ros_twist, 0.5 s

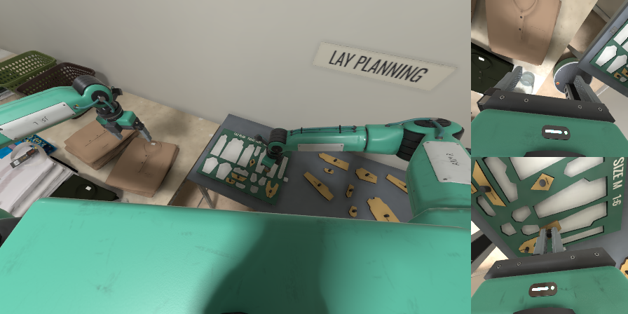R 487 -128 72, 1 0 -100, 85 -53 1, 10. L 485 438 249, 0 0 -100, 0 -100 0, 110. Base. Camera 123 6 746, 51 4 -86, 7 -100 0

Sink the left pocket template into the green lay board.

right_twist: {linear: {x: -0.068, y: 0.114, z: -0.047}, angular: {x: 0.01, y: 0.00, z: -0.20}}
right_gripper: {position: 0.000}
left_twist: {linear: {x: 0.000, y: 0.000, z: 0.000}, angular: {x: 0.00, y: 0.00, z: 0.00}}
left_gripper: {position: 0.110}
cmd_vel: {linear: {x: 0.000, y: 0.000}, angular: {z: 0.000}}
